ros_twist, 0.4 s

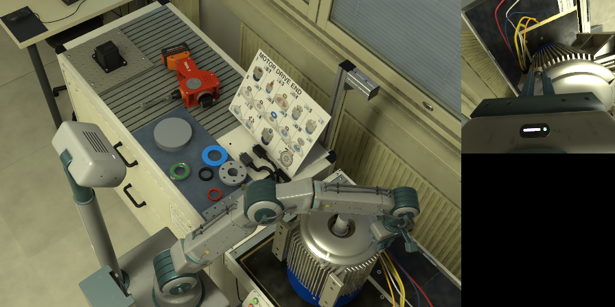R 553 -335 350, 0 0 -100, -96 29 0, 15. Base. Camera -273 -620 1798, 38 45 -81, 78 -63 2

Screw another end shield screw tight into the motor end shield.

twist: {linear: {x: 0.001, y: 0.012, z: 0.061}, angular: {x: 0.00, y: 0.00, z: 0.04}}
gripper: {position: 0.016}
cmd_vel: {linear: {x: 0.000, y: 0.000}, angular: {z: 0.000}}
